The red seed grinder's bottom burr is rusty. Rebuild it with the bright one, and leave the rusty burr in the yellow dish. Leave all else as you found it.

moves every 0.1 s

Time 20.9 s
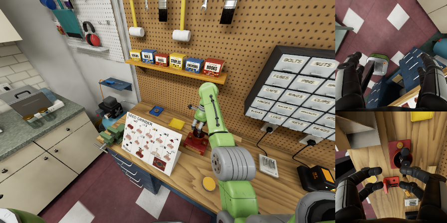C542 R547632364500600500557500582034t518475631i518525631m482525631r482475631e549586290 L332637257500600500480500598126t518574647i518426647m482426647r482574647e405600245 E498542

B511463525
B509470520
B506479515
B503487509
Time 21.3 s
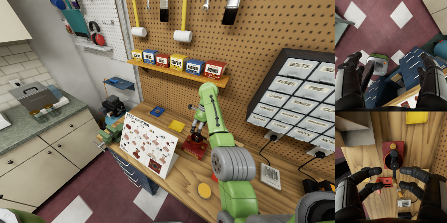C542 R546632364500600500557500582034t518475631i518525631m482525631r482475631e547586288 L332636257500600500480500598126t518574647i518426647m482426647r482574647e402600245 E498542

hold
hold
hold
hold
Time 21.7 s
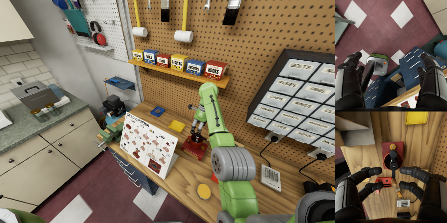C542 R547632364500600500557500582034t518475631i518525631m482525631r482475631e549586289 L332637257500600500480500598126t518574647i518426647m482426647r482574647e404600245 E498542

hold
hold
hold
hold
